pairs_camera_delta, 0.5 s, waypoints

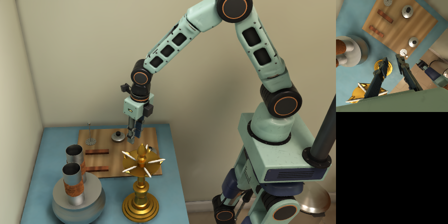R -124 86 1230, -16 75 64, 53 -48 70, 29. Base. Camera 1053, 6 -79 -61

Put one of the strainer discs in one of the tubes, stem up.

position x=+56 y=+29 z=+71 rotation rx=+0.9 ry=+0.1 rz=+0.8 | base forward=+0 left=+0 turn_left=+0.0
